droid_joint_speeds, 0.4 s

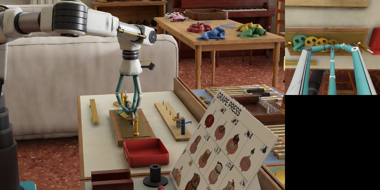R joints 115 60 -120 102 -84 74 -14, 516 -283 86, 0 0 -100, -61 -80 0, 10, tips 0 -12 199, 10 6 200, -10 6 200. Torso joints 256. Camera 84 -1965 616, 26 93 -26, 96 -28 -2

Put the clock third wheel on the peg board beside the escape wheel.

[0.03, 0.01, 0.02, 0.01, 0.02, 0.04, 0.00, 1.00, 0.000, 0.006, -0.001, -0.007, -0.005, -0.003, 0.006, -0.004, -0.002, 0.000]
